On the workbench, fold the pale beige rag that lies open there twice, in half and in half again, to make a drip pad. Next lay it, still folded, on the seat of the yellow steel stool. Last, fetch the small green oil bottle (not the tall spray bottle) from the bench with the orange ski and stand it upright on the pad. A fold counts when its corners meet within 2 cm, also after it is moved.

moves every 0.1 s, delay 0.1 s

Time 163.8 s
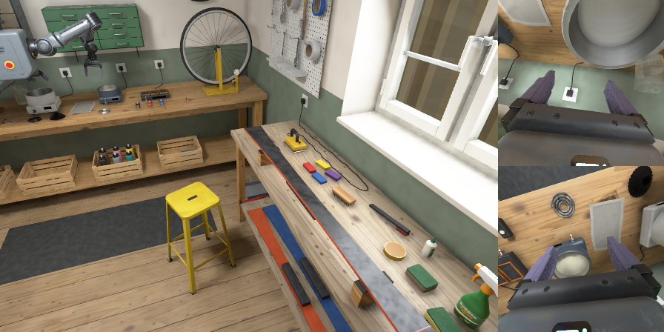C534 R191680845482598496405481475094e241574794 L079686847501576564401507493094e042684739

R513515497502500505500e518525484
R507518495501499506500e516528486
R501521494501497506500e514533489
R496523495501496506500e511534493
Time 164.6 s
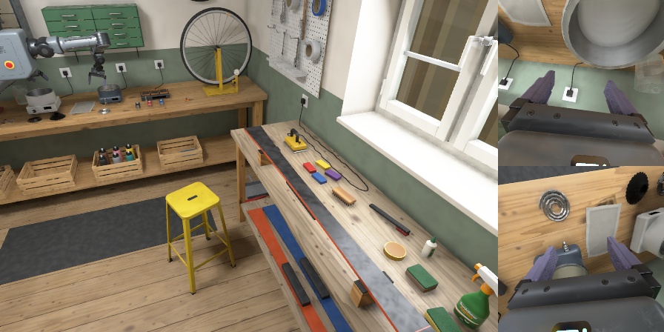C534 R188699841464593495414465463094e251604788 L079687847501577564401507493094e042684739

R470522496502487505500e493534513
R465521497503485504500e489530517
R463518498503484503500e486528519
R461515499503483503500e483525522
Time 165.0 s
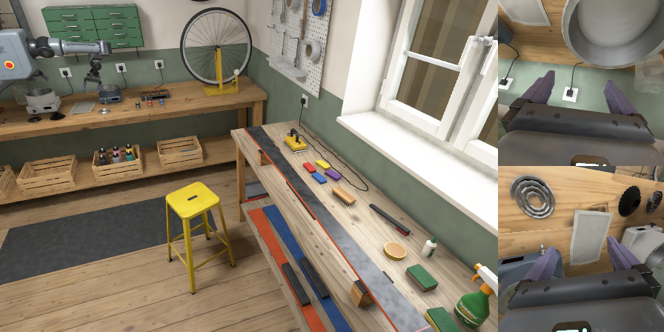C534 R173708840460591490427462443094e246618795 L079686847501576564401507493094e042684739

R462514499503482502500e480521525
R463510500504481501500e477517527
R465508501505480500500e476511527
R468506502506479499500e475507527
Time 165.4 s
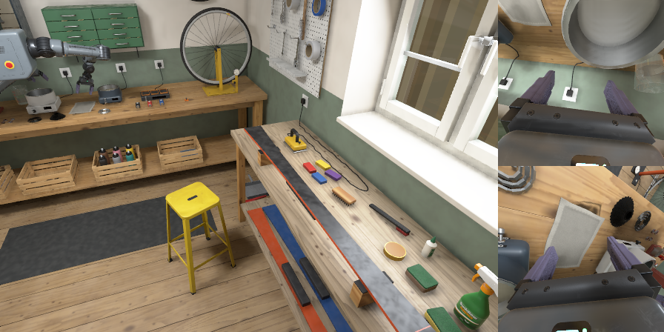C534 R156713840462591484448465422094e236625807 L079686847501576565401507493094e042684739

R472504504507479498500e474503527
R475502505507480497500e474496527
R479501506507481496500e473493526
R483499508507481495500e474492523
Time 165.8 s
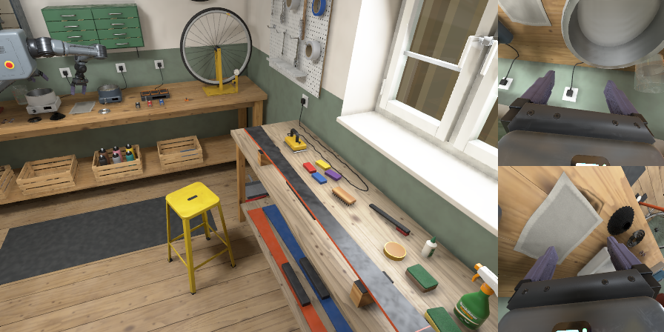C534 R145715842472594483474476407094e224624819 L079686847501576564401507493094e042684739

R487498510507482494500e475490521
R490497511508483494500e477487519
R493496512508485494500e479486516
R496495512507486494500e480486514
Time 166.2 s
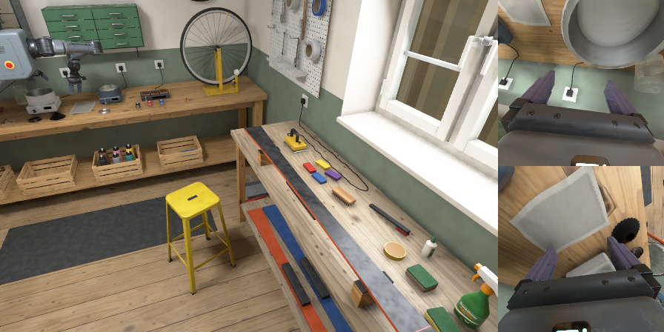C534 R141713847484598489498488401094e214619827 L079686847501576564401507493094e042684739

R497494513506487494500e482486512
R499494512505489494500e484487510
R500494511505491495500e487486508
R500495511505492495500e487489507
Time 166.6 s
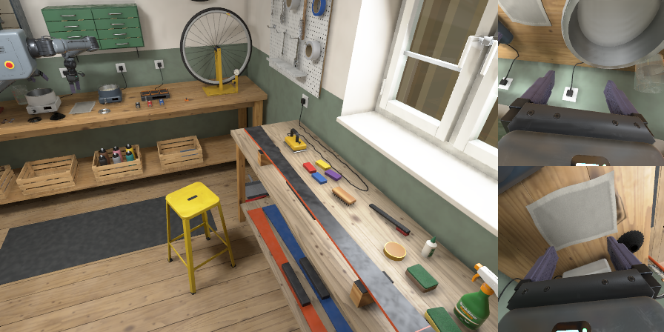C534 R140711852494600495515496401094e207613832 L079686847501576564401507493094e042684739

R501496509504494496500e490491505
R501496506503496497500e494493503
R501497504502497498500e496496502
R500499502e498497501
